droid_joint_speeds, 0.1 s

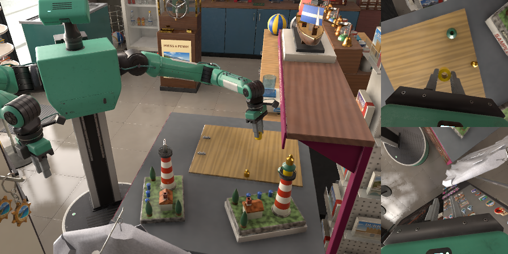R joints 122 34 -118 90 -63 81 109, 630 -198 337, 0 1 -100, 88 48 1, 28. L joints 4 71 6 91 66 -89 25, 508 678 152, 19 10 -98, 44 -90 0, 30. Torso joints 678. Base. Camera 1501 -85 954, -78 33 -53, 41 91 -2

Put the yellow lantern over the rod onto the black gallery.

[0.00, 0.00, 0.00, 0.00, 0.00, 0.00, 0.00, 0.75, 0.23, -0.03, -0.17, 0.55, 0.00, -0.30, 0.55, 0.82, 0.000, 0.000, 0.000, 0.00]
